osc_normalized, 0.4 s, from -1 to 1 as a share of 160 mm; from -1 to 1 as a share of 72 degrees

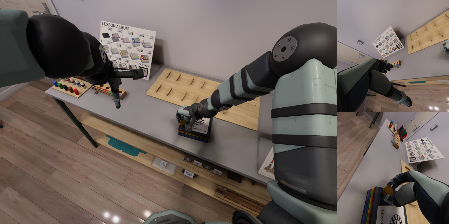R 510 -168 887, -1 0 -100, 89 45 -1, 20, tips 12 23 105, 21 56 106, 5 55 104, -8 35 49. L 476 61 1152, 0 0 -100, -100 0 0, 81, tips 13 10 103, 18 -89 104, 3 -89 105, -11 -90 102. Base. Camera 129 -17 1458, 62 -13 -77, -21 -98 0

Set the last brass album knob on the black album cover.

[-0.001, -0.001, -0.055, 0.000, 0.000, 0.000, 0.87, 0.000, -0.025, 0.001, -0.001, 0.011, 0.000, 0.000, 0.000, 0.000, 0.000, 0.000, 0.013, 0.000, 0.000, 0.000, 0.000, 0.000, 0.000, -1.00, 0.000, 0.000, 0.000, 0.000, 0.000, 0.000, 0.000, 0.000, 0.000, 0.000, 0.000, 0.000, 0.000, 0.000, 0.000]
